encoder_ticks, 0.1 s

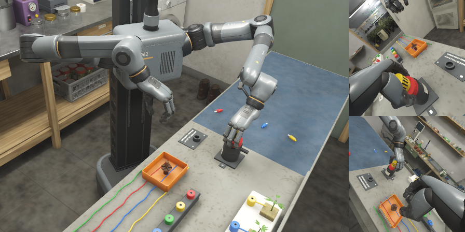R joints 85 100 -56 126 116 -64 6, 493 -200 235, 0 0 -100, 71 70 0, 26, tips 17 26 124, 25 68 125, 6 68 124, -15 69 121. L joints 104 67 -95 103 126 -45 -28, 583 79 97, 1 1 -100, -30 95 0, 50, tips 18 -14 124, 27 -80 125, 6 -82 125, -15 -75 121. Torso joints 551. Base. Camera 1234 -654 887, -65 46 -60, 51 86 10
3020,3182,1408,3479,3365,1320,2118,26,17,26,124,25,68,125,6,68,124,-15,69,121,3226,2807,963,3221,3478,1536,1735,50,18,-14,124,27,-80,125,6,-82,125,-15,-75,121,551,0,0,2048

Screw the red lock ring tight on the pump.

3021,3179,1407,3475,3365,1317,2119,26,17,26,124,25,68,125,6,68,124,-14,69,121,3245,2805,940,3220,3487,1548,1740,36,17,-17,124,27,-78,125,6,-81,125,-16,-75,121,550,0,0,2048
